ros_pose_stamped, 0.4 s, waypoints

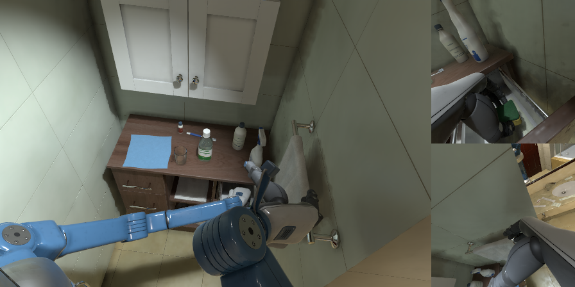R 665 -116 928, 63 63 -46, 54 -78 -33, 136, tips 21 -16 175, 30 148 177, 6 149 178, -18 150 173, -40 147 146. L 947 113 132, 17 -14 -98, -80 -59 -5, 49, tips 22 -29 177, 30 -99 178, 6 -99 178, -18 -95 174, -39 -96 155. Camera 300 -259 1447, 46 47 -75, 77 -64 7
right_pose: {position: {x: 0.6654, y: -0.1161, z: 0.9284}, orientation: {x: -0.837, y: -0.172, z: -0.434, w: 0.286}}
right_gripper: {position: 0.1363}
right_thumb: {thumb_x: 0.0213, thumb_y: -0.0155, thumb_z: 0.1753}
right_index: {index_x: 0.0299, index_y: 0.1484, index_z: 0.1770}
right_middle: {middle_x: 0.0056, middle_y: 0.1491, middle_z: 0.1780}
right_ring: {ring_x: -0.0178, ring_y: 0.1497, ring_z: 0.1727}
right_little: {little_x: -0.0399, little_y: 0.1470, little_z: 0.1459}
left_pose: {position: {x: 0.9474, y: 0.1130, z: 0.1316}, orientation: {x: 0.886, y: -0.450, z: 0.108, w: 0.025}}
left_gripper: {position: 0.0485}
left_thumb: {thumb_x: 0.0217, thumb_y: -0.0292, thumb_z: 0.1768}
left_index: {index_x: 0.0297, index_y: -0.0988, index_z: 0.1783}
left_middle: {middle_x: 0.0056, middle_y: -0.0992, middle_z: 0.1781}
left_ring: {ring_x: -0.0183, ring_y: -0.0950, ring_z: 0.1735}
left_little: {little_x: -0.0389, little_y: -0.0958, little_z: 0.1548}

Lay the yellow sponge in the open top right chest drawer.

right_pose: {position: {x: 0.6656, y: -0.1161, z: 0.9283}, orientation: {x: -0.836, y: -0.173, z: -0.434, w: 0.286}}
right_thumb: {thumb_x: 0.0212, thumb_y: -0.0155, thumb_z: 0.1753}
left_pose: {position: {x: 0.9691, y: 0.1342, z: 0.0755}, orientation: {x: 0.888, y: -0.448, z: 0.100, w: 0.032}}
left_gripper: {position: 0.0331}
left_thumb: {thumb_x: 0.0211, thumb_y: -0.0342, thumb_z: 0.1760}
left_index: {index_x: 0.0297, index_y: -0.0964, index_z: 0.1777}
left_middle: {middle_x: 0.0058, middle_y: -0.0972, middle_z: 0.1776}
left_ring: {ring_x: -0.0181, ring_y: -0.0930, ring_z: 0.1731}
left_little: {little_x: -0.0388, little_y: -0.0964, little_z: 0.1548}
